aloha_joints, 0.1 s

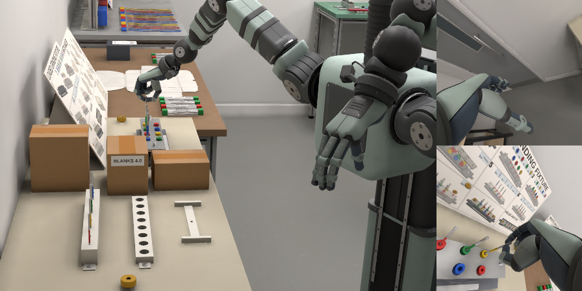R joints 149 42 -81 91 -39 5 -7, 259 -732 123, 8 -10 -99, 62 -77 13, 0, tips 14 30 90, 16 44 92, 6 36 59, -8 34 53. L joints 166 55 44 98 80 -13 -43, 470 381 330, 0 0 -100, -97 -23 0, 81, tips 13 10 103, 18 -89 104, 3 -89 105, -11 -90 102. Torso joints 727. Base. Camera 1155 1148 718, -49 -80 -33, -86 51 4
[2.891, 0.953, 0.768, 1.717, 1.391, -0.234, -0.755, 1.00, 0.013, 0.010, 0.103, 0.018, -0.089, 0.104, 0.003, -0.089, 0.105, -0.011, -0.090, 0.102, 2.598, 0.730, -1.407, 1.584, -0.682, 0.088, -0.130, 0.00, 0.014, 0.030, 0.090, 0.016, 0.044, 0.092, 0.006, 0.036, 0.059, -0.008, 0.034, 0.053, 0.727, 0.000, 0.000, 0.000]

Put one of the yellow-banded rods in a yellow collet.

[2.891, 0.954, 0.768, 1.717, 1.392, -0.234, -0.756, 1.00, 0.013, 0.010, 0.103, 0.018, -0.089, 0.104, 0.003, -0.089, 0.105, -0.011, -0.090, 0.102, 2.583, 0.757, -1.385, 1.579, -0.672, 0.112, -0.140, 0.00, 0.014, 0.031, 0.090, 0.016, 0.043, 0.091, 0.006, 0.036, 0.060, -0.008, 0.034, 0.053, 0.727, 0.000, 0.000, 0.000]
